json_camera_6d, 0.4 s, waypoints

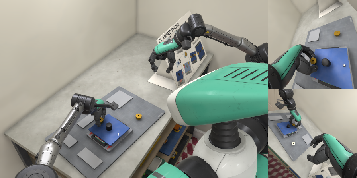R 112 -80 946, 0 77 64, -96 -19 23, 34, tips 15 22 124, 24 71 125, 6 72 125, -10 41 66, -21 39 60. L -142 130 995, 1 77 63, -11 63 -77, 31, tips 15 -24 124, 24 -70 125, 6 -70 126, -10 -40 66, -22 -39 59. Base. Camera 795, -1 -77 -64
{"right": {"position": [0.112, -0.080, 0.946], "rotation": [-0.294, 0.614, -0.732, -0.956, -0.185, 0.228], "gripper": 0.034, "thumb": [0.015, 0.022, 0.124], "index": [0.024, 0.071, 0.125], "middle": [0.006, 0.072, 0.125], "ring": [-0.010, 0.041, 0.066], "little": [-0.021, 0.039, 0.060]}, "left": {"position": [-0.142, 0.130, 0.995], "rotation": [0.994, 0.063, -0.091, -0.110, 0.629, -0.769], "gripper": 0.031, "thumb": [0.015, -0.024, 0.124], "index": [0.024, -0.070, 0.125], "middle": [0.006, -0.070, 0.126], "ring": [-0.010, -0.040, 0.066], "little": [-0.022, -0.039, 0.059]}, "base": [0.000, 0.000, 0.000]}

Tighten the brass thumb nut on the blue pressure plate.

{"right": {"position": [0.112, -0.080, 0.946], "rotation": [-0.294, 0.615, -0.732, -0.956, -0.186, 0.228], "gripper": 0.034, "thumb": [0.015, 0.022, 0.124], "index": [0.024, 0.071, 0.125], "middle": [0.006, 0.072, 0.125], "ring": [-0.010, 0.041, 0.066], "little": [-0.021, 0.039, 0.060]}, "left": {"position": [-0.141, 0.130, 0.994], "rotation": [0.811, -0.378, 0.448, 0.586, 0.511, -0.630], "gripper": 0.031, "thumb": [0.015, -0.024, 0.124], "index": [0.024, -0.070, 0.125], "middle": [0.006, -0.070, 0.126], "ring": [-0.010, -0.040, 0.066], "little": [-0.021, -0.040, 0.059]}, "base": [0.000, 0.000, 0.000]}
